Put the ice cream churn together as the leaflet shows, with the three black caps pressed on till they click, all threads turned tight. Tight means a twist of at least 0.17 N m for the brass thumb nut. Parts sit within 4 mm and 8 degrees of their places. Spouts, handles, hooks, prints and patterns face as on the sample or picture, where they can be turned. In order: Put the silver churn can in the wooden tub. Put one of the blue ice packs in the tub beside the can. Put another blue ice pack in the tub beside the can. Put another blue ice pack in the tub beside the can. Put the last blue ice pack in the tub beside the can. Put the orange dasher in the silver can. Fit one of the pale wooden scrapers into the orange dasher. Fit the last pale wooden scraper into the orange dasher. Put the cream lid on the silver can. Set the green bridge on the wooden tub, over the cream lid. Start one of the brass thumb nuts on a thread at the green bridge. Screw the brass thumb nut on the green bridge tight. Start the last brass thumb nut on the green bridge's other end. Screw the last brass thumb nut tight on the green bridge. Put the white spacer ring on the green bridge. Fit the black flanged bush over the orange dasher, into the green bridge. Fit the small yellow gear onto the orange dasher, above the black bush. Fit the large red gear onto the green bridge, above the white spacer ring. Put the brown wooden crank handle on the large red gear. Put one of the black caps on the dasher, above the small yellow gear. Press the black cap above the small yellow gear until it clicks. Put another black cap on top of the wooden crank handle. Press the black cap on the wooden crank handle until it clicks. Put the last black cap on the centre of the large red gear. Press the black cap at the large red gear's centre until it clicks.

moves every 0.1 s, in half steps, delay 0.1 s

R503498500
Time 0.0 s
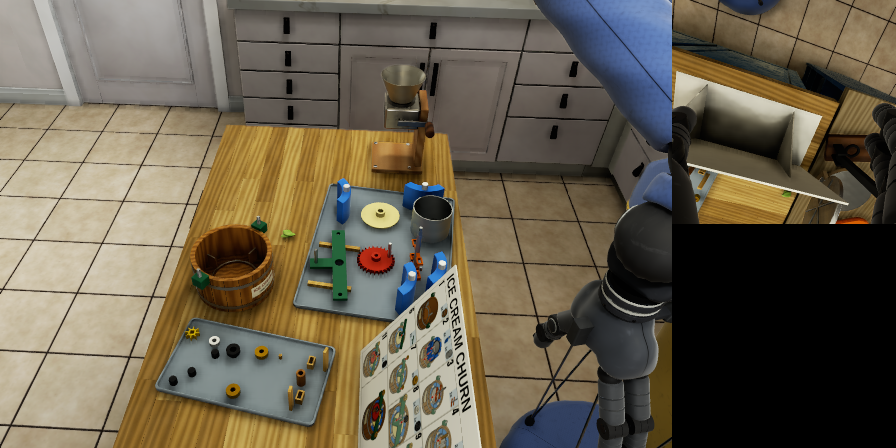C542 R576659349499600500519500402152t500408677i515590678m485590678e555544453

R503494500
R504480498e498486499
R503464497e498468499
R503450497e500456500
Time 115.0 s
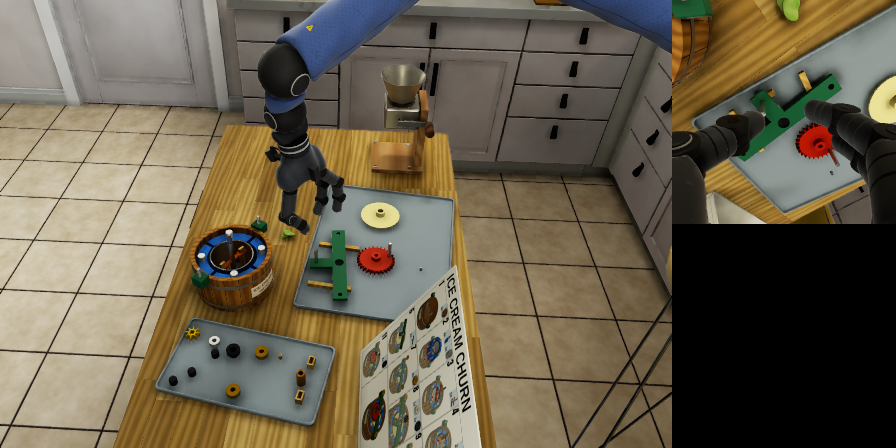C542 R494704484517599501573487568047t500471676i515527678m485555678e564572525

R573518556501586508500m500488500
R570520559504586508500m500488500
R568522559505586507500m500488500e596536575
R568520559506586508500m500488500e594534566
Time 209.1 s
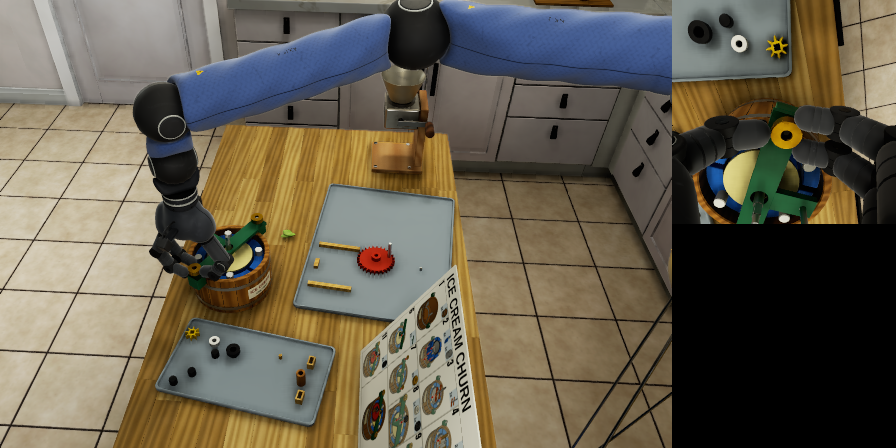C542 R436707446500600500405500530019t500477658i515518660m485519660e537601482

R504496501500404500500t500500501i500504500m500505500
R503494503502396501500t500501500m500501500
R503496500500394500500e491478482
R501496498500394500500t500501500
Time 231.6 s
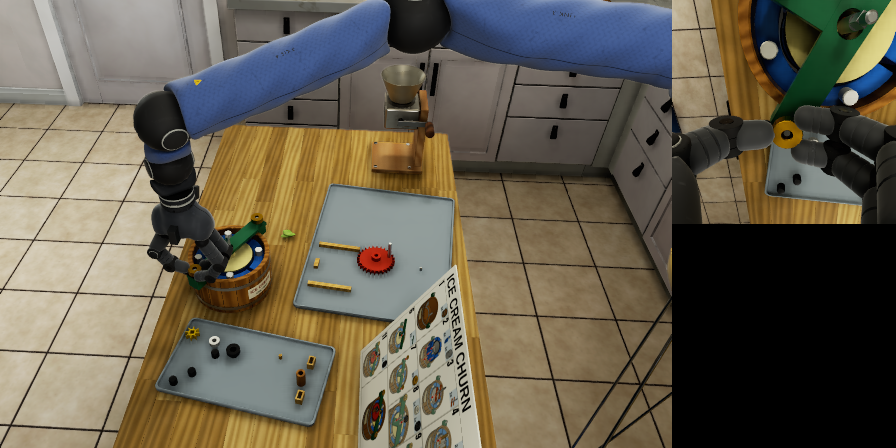C542 R435708446500600500596500473014t500481658i515517659m485517660e535593478

R503498497500604500500
R504500495500604500500
R504500495500604500500
R504500495500604500500
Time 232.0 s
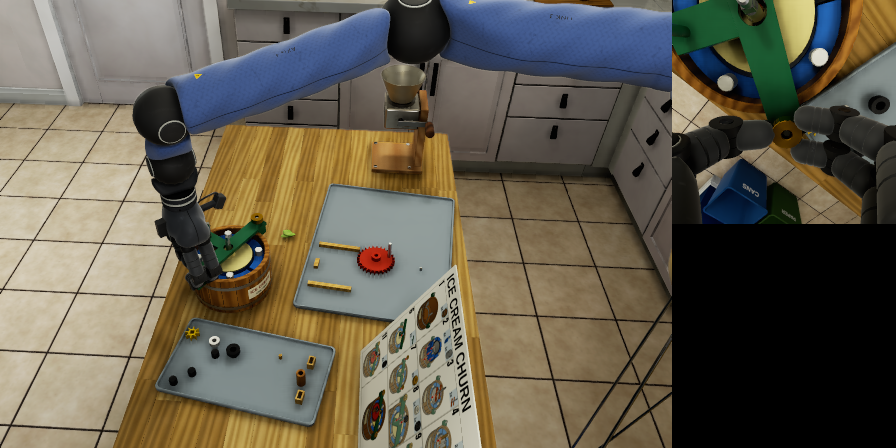C542 R435708446500600500550500413014t500481658i515517659m485517660e536598481

R504500495500604500500
R505500494500602497500e496524483
R505498494500600497500e499520483
R504498493500600500500e495522488
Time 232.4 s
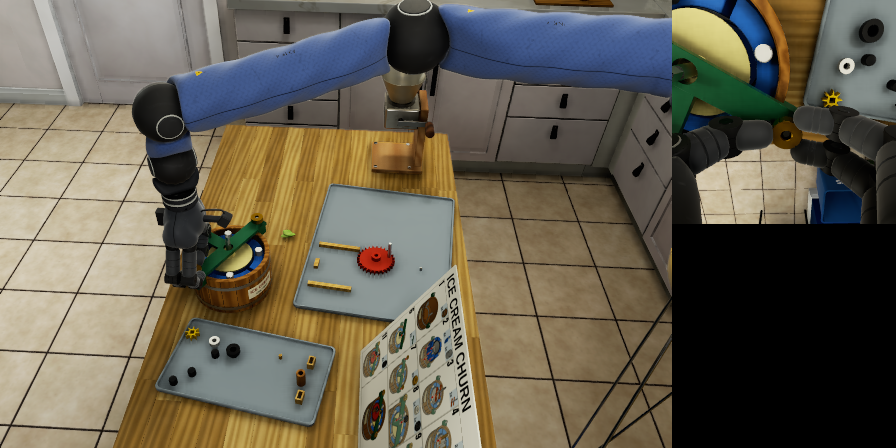C542 R436708446500600499477499403013t500480657i515516659m485517659e537604482

R504498493500598500500e499518489
R505500494500596500500e496510489
R504498493500596500500e492506485
R504498493500596500500e495506488
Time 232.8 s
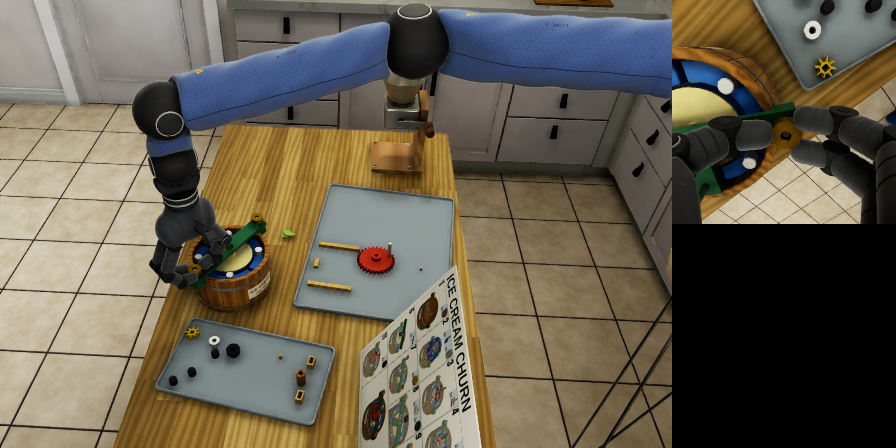C542 R436708446500600499419500442014t500480657i515516659m485517659e537606482

R504498493500594500500e492502485
R504498493500588500500e493482486
R504498493500580500500e492470485
R502498494500560500500e491470482
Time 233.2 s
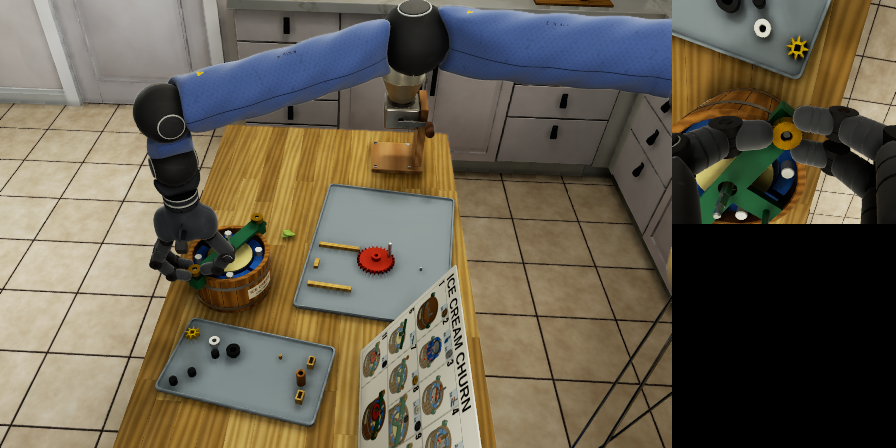C542 R436708446500600500400500505013t500480657i515516659m485517659e537605482

R502498494500538500500
R502498494500518500500e493494484
hold
hold
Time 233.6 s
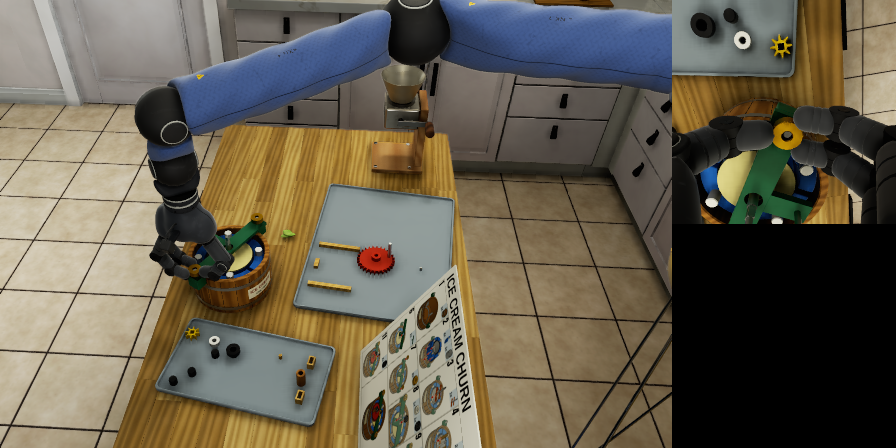C542 R436708446500600500404500530013t500481657i515517659m485517659e536600482

R503496497500500500500
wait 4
R503496497
hold
hold
hold
R503498497t500503499i500497499m500497499
R502498494502496501500t500501500i500499500m500499500e494498485
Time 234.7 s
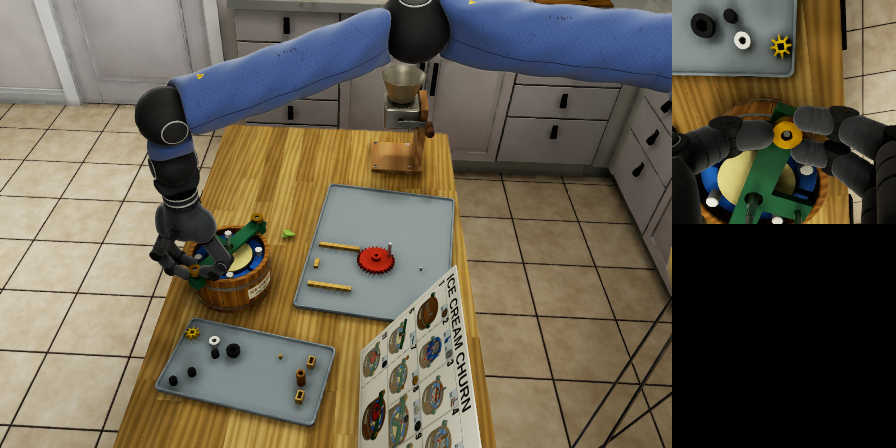C542 R436708446500600500404500530014t500481657i515517659m485517660e537599482

R502498494502484501500t500499500i500501500m500501500e494494485
R504498495500472500500t500498500i500503500m500503500
R503500497500452500500t500496500i500504500m500504500
R501498498500432500500t500496500i500504500m500504500
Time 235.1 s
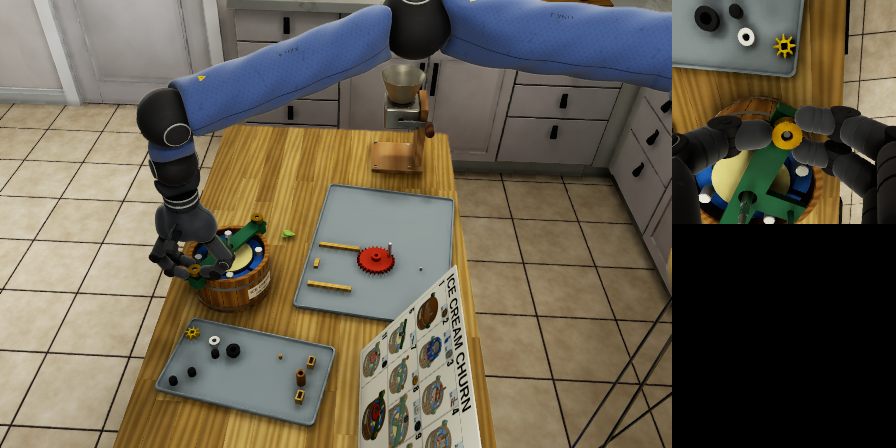C542 R436708446500600500402500519016t500479658i515518660m485518660e536597482

R503498500502412501500e494480479
R503496500502400501500i500502500m500502500
R503496500500394500500i500502500
R503500500500394500500t500499501m500501500
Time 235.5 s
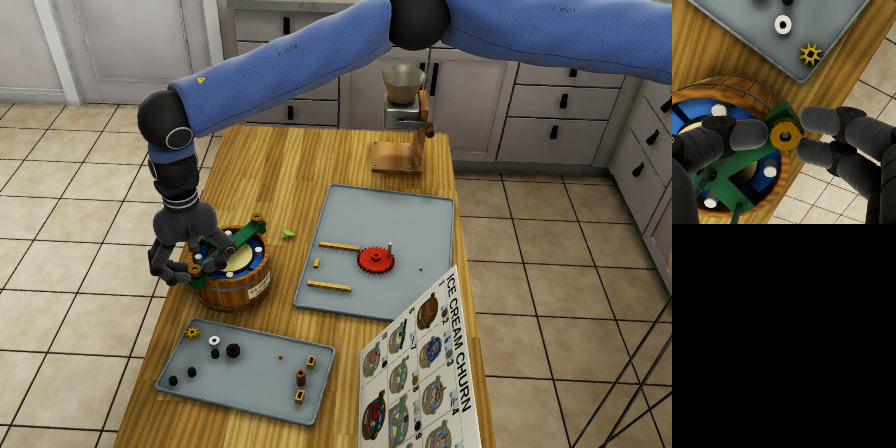C542 R436708446500600500408500460024t500476658i515522660m485522660e536592481

R499494502502392501500e493472474
R500496500502390501500
R501494498500390500500
R500494497500390500500e493470468
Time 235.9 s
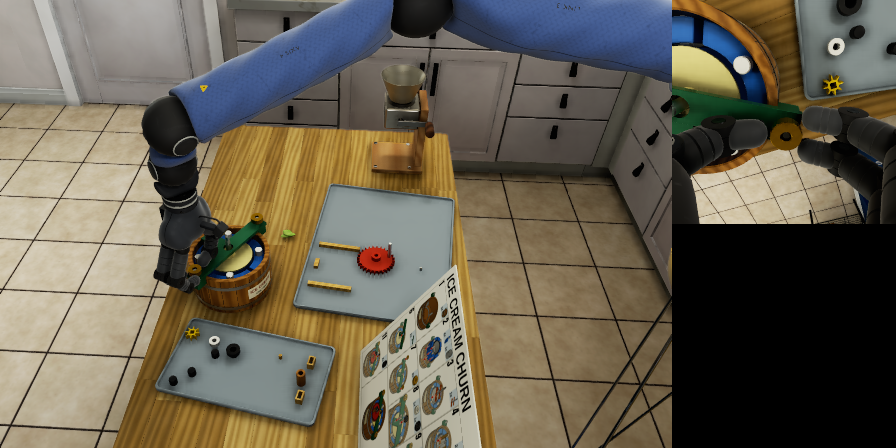C542 R436708446500600500464500407026t500475658i515523660m485523660e535585478

R501498498500388500500
R501496498500388500500
R501494496500390500500
R501496496500388503500e496468465
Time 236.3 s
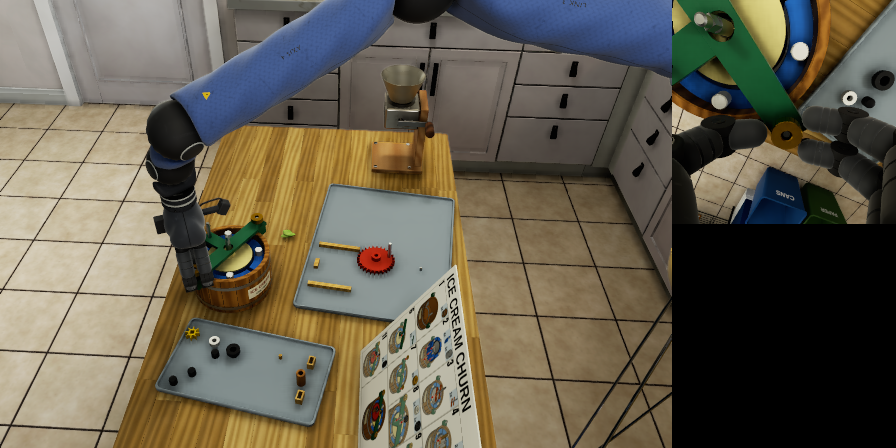C542 R435708446501600500543499410026t500475659i515523660m485523660e535577473

R501496496500388503500
R501494496500390500500
R503496497500394500500
R501498496499398502500
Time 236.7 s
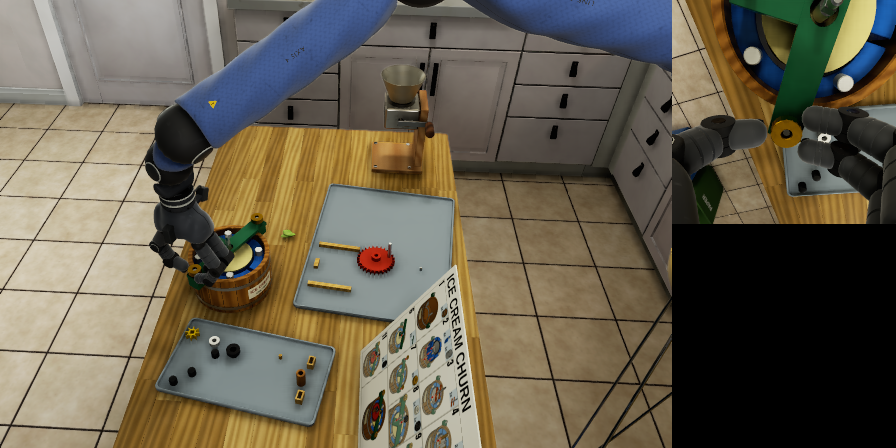C542 R435708446501600500595499470026t500475659i515523660m485523660e535569466

R503498497499404502500
R503496497500404500500
R504496495502404501500
R504496495500404503500
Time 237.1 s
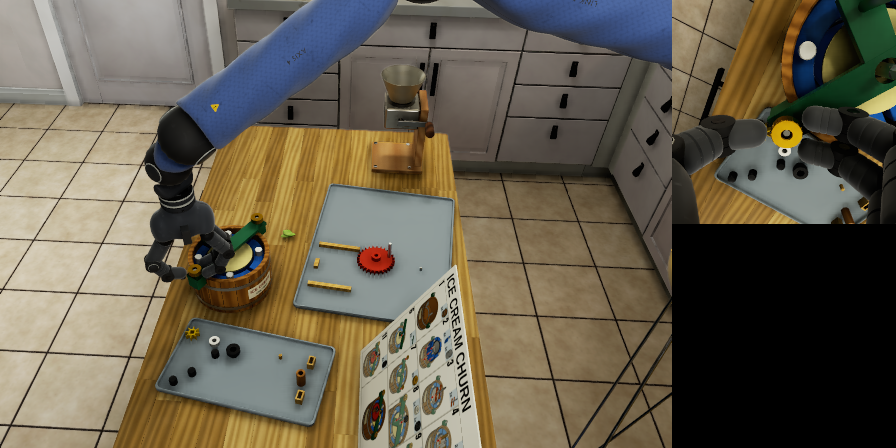C542 R435708445501600500591499541026t500475659i515523660m485523660e535567464

R504496495499404502500
R505496497500402500500
R504498495500402500500
R503498497500404500500
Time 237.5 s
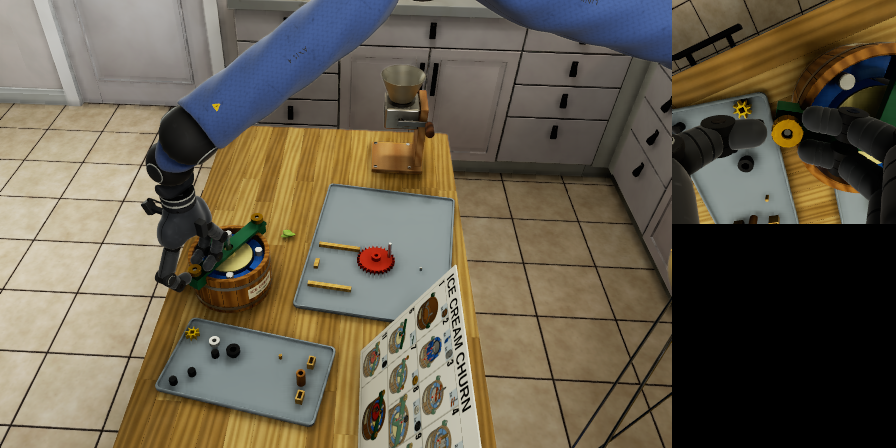C542 R435708445500600500542500591026t500475659i515523660m485523660e535566464

R504498498500404500500
R504496498502406501500
R504496498502414501500
R504496498500428500500
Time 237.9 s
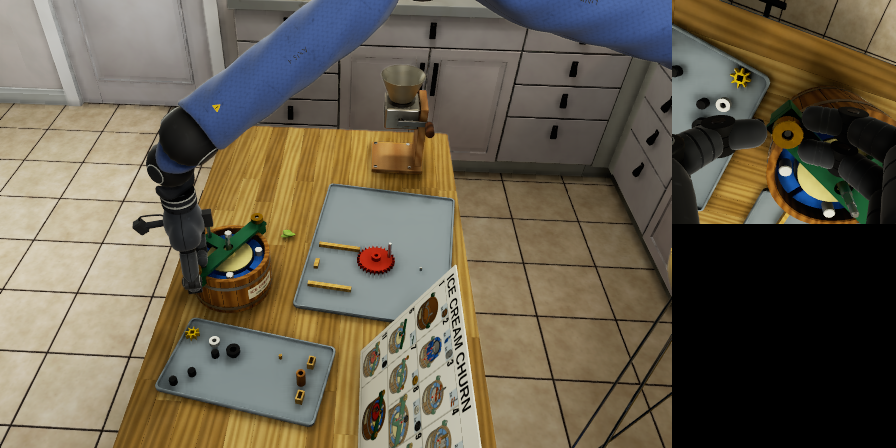C542 R436708445500600500473500596026t500475659i515523660m485523660e535566464

R504498498500448500500
R504498498500468500500
R503496497500486500500
R501496498
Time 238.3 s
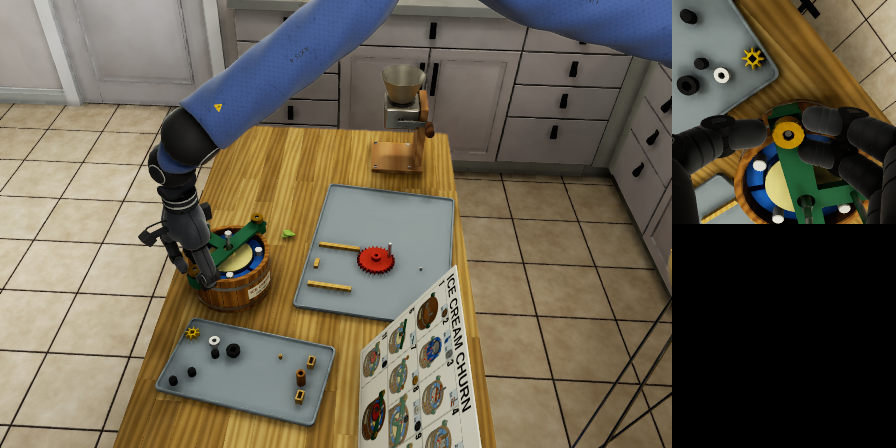C542 R436708445500600500437500578026t500475659i515523660m485523660e535565465

hold
hold
R503496497500502500500t500506500i500495500m500495500
R503496497500506500500
R501498498500518500500
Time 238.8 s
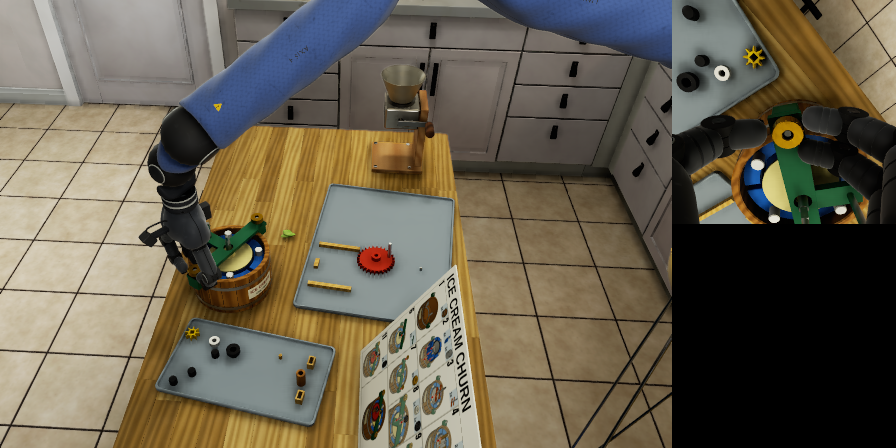C542 R436708445500600500437500577025t500475659i515523660m485522660e535565465

R501498498500532500500t500503500i500495500m500495500e495536512
R500498497500554500500t500498500i500501500m500500501e496550523
R500498497500574500500t500500499i500499500m500498499
R500498497500596500500t500503497i500498498m500497497
